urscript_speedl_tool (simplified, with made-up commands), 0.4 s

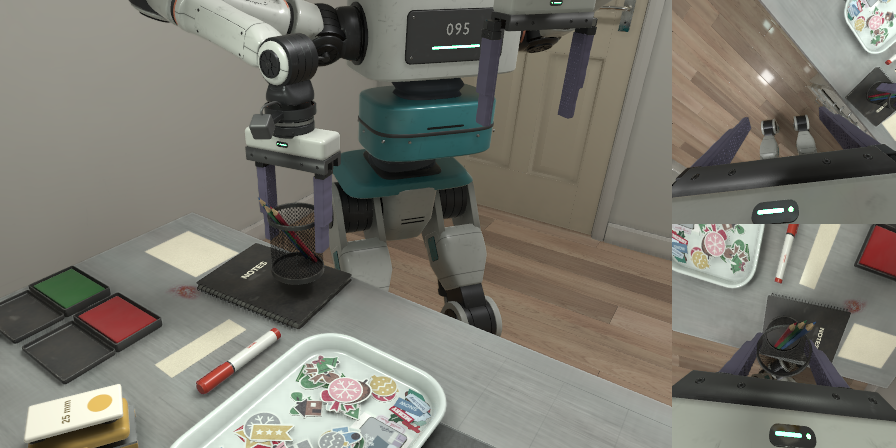R -59 396 723, 1 100 0, -88 1 48, 78. L 278 224 785, 0 100 0, -96 0 -29, 128. Camera 501, 0 46 89, 100 0 0

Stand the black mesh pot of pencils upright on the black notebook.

right: speedl(in_tool([-0.005, 0.127, 0.030, 0.00, 0.01, -0.20]), a=5)
right: rq_move(114)
left: speedl(in_tool([0.000, 0.000, 0.000, 0.00, 0.00, 0.00]), a=5)
left: rq_move(0)
